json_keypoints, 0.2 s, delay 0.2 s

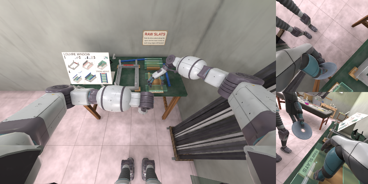R 683 -171 49, -20 0 -98, -11 99 2, 89, tips 24 1 153, 34 111 154, 10 111 152. L 474 -56 77, 77 -25 -58, 56 -18 81, 0, tips 21 -46 153, 34 -66 155, 9 -65 153. Base. Head 0 54. Camera 110 2 727, 58 0 -81, 0 -100 0
{"right": {"points": [706.9, -170.1, 166.3, 688.8, -225.0, 47.8, 676.4, -116.4, 49.8], "thumb": [23.7, 1.4, 153.0], "index": [33.6, 111.4, 154.4], "middle": [10.4, 110.8, 152.2]}, "left": {"points": [380.7, -26.1, 147.0, 479.1, -57.8, 85.2, 468.0, -54.3, 69.0], "thumb": [20.6, -46.2, 152.9], "index": [34.1, -65.5, 154.7], "middle": [8.5, -64.8, 153.0]}, "base": [0.0, 0.0, 0.000], "head": [0.002, 0.951]}

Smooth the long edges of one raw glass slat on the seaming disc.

{"right": {"points": [706.7, -176.9, 139.9, 685.5, -222.0, 21.1, 675.0, -128.7, 24.6], "thumb": [17.5, 7.8, 153.3], "index": [33.5, 111.0, 154.4], "middle": [7.3, 113.0, 156.6]}, "left": {"points": [414.0, -67.3, 140.1, 513.4, -99.0, 80.0, 502.0, -97.3, 63.6], "thumb": [21.5, -58.9, 148.9], "index": [33.1, -60.9, 152.9], "middle": [8.4, -58.7, 149.9]}, "base": [-0.2, -0.1, 0.000]}
